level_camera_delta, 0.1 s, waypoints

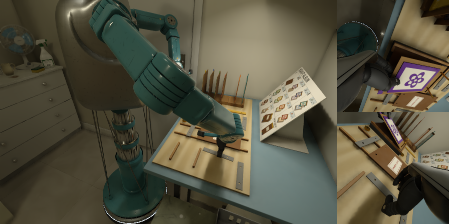R 210 496 507, 0 100 0, 39 0 92, 18, tips 17 22 107, 17 67 108, 6 43 74. L 144 458 869, 61 28 -74, 28 -95 -14, 0, tips 15 -41 124, 21 -53 125, 5 -54 125. Base. Camera 540, 0 52 85, 100 1 0

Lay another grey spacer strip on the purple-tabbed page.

R502510508500500500496t500503499i500498499m500500500 L500499500500500499500t505465481i498525486m500514492 B500500500
